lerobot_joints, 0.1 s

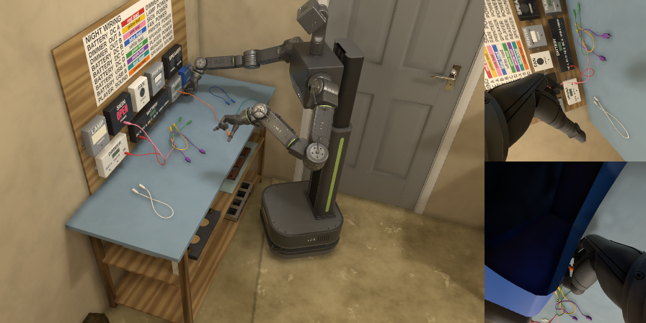R joints 46 43 -31 40 92 -62 109, 652 -415 839, 74 65 -17, -13 -11 -98, 0, tips 10 30 89, 16 47 92, 5 37 53, -9 36 47, -18 35 43. L joints 27 58 -27 134 29 -64 -23, 520 239 1011, 71 41 -57, -50 87 0, 61, tips 13 11 103, 13 -89 104, 5 -37 62, -9 -33 56, -18 -33 51. Torso joints 711. Base. Camera 739 1745 2120, -16 -75 -64, -98 18 3
{"right_j1.pos": 46.3, "right_j2.pos": 42.8, "right_j3.pos": -31.0, "right_j4.pos": 40.1, "right_j5.pos": 92.3, "right_j6.pos": -62.1, "right_j7.pos": 109.4, "right_grip.pos": 0, "right_thumb_x.pos": 10.2, "right_thumb_y.pos": 30.2, "right_thumb_z.pos": 89.0, "right_index_x.pos": 15.7, "right_index_y.pos": 47.1, "right_index_z.pos": 91.6, "right_middle_x.pos": 5.4, "right_middle_y.pos": 37.4, "right_middle_z.pos": 53.1, "right_ring_x.pos": -8.6, "right_ring_y.pos": 36.1, "right_ring_z.pos": 47.2, "right_little_x.pos": -18.2, "right_little_y.pos": 34.9, "right_little_z.pos": 42.9, "left_j1.pos": 26.7, "left_j2.pos": 57.9, "left_j3.pos": -27.4, "left_j4.pos": 133.6, "left_j5.pos": 28.8, "left_j6.pos": -63.5, "left_j7.pos": -22.8, "left_grip.pos": 75, "left_thumb_x.pos": 12.7, "left_thumb_y.pos": 10.6, "left_thumb_z.pos": 103.2, "left_index_x.pos": 12.9, "left_index_y.pos": -88.9, "left_index_z.pos": 103.9, "left_middle_x.pos": 5.3, "left_middle_y.pos": -36.7, "left_middle_z.pos": 62.4, "left_ring_x.pos": -8.6, "left_ring_y.pos": -33.4, "left_ring_z.pos": 55.8, "left_little_x.pos": -18.1, "left_little_y.pos": -33.0, "left_little_z.pos": 50.6, "t1.pos": 710.7, "forward.pos": 0.0, "left.pos": 0.0, "turn_left.pos": 0.0}

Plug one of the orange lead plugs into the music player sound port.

{"right_j1.pos": 44.5, "right_j2.pos": 43.8, "right_j3.pos": -30.8, "right_j4.pos": 43.3, "right_j5.pos": 92.3, "right_j6.pos": -61.4, "right_j7.pos": 111.0, "right_grip.pos": 0, "right_thumb_x.pos": 17.7, "right_thumb_y.pos": 50.9, "right_thumb_z.pos": 74.6, "right_index_x.pos": 20.6, "right_index_y.pos": 25.2, "right_index_z.pos": 73.6, "right_middle_x.pos": 5.4, "right_middle_y.pos": 37.4, "right_middle_z.pos": 53.1, "right_ring_x.pos": -8.9, "right_ring_y.pos": 35.5, "right_ring_z.pos": 46.9, "right_little_x.pos": -17.8, "right_little_y.pos": 34.9, "right_little_z.pos": 42.8, "left_j1.pos": 26.7, "left_j2.pos": 57.9, "left_j3.pos": -27.4, "left_j4.pos": 133.7, "left_j5.pos": 28.8, "left_j6.pos": -63.6, "left_j7.pos": -22.8, "left_grip.pos": 75, "left_thumb_x.pos": 12.6, "left_thumb_y.pos": 10.3, "left_thumb_z.pos": 103.3, "left_index_x.pos": 13.4, "left_index_y.pos": -89.1, "left_index_z.pos": 104.2, "left_middle_x.pos": 4.9, "left_middle_y.pos": -36.4, "left_middle_z.pos": 63.1, "left_ring_x.pos": -8.6, "left_ring_y.pos": -33.4, "left_ring_z.pos": 55.6, "left_little_x.pos": -17.6, "left_little_y.pos": -32.6, "left_little_z.pos": 51.4, "t1.pos": 710.7, "forward.pos": 0.2, "left.pos": -0.1, "turn_left.pos": 0.0}
